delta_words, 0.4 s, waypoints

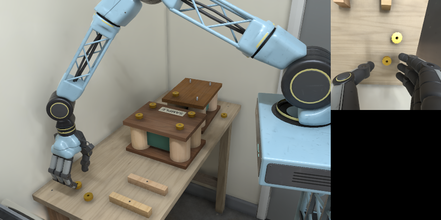R -343 690 833, 0 100 -1, -49 -1 -87, 62, tips 0 -44 176, 30 41 178, 0 42 178, -30 42 178. Base. Camera 754, -1 47 88, 100 3 0

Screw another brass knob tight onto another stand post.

R left 2 down 9 near 1 tipaway 0 close 17t500510500i500490500m500490500r500490500 B500500500
